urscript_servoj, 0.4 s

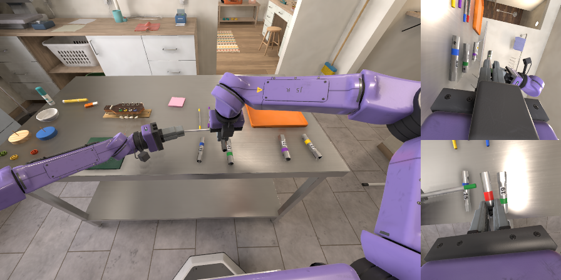R joints 125 33 67 108 77 88 44, 498 -86 114, 25 1 -97, 0 -100 -1, 16. L joints 90 57 72 102 35 -39 -24, 546 62 104, 26 -97 -1, 0 -1 100, 7. Torso joints 657. Camera 128 -7 521, 66 -6 -75, -10 -100 0
servoj([2.1772, 0.5757, 1.1759, 1.8792, 1.3480, 1.5377, 0.7669]) # right
rq_move(213) # right
servoj([1.5636, 0.9880, 1.2523, 1.7868, 0.6047, -0.6746, -0.4150]) # left
rq_move(235) # left
set_torso([0.657])

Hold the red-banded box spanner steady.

rq_move(255) # right
servoj([1.5477, 0.9626, 1.2706, 1.7877, 0.6214, -0.6475, -0.4430]) # left
rq_move(255) # left
